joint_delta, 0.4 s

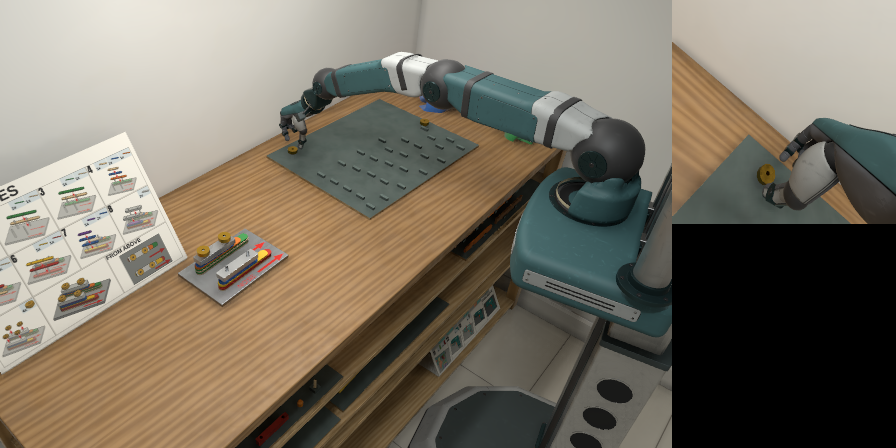R joints 16 84 32 27 0, 822 -207 48, 0 0 -100, 96 -28 0, 23, tips 15 20 124, 15 73 126, 6 43 74. Torso joints 720. Base. Camera 62 982 924, 36 -68 -64, -87 -48 3

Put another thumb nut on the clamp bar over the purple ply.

R498546448505500499t500500500i500500500m500500500 B500500500
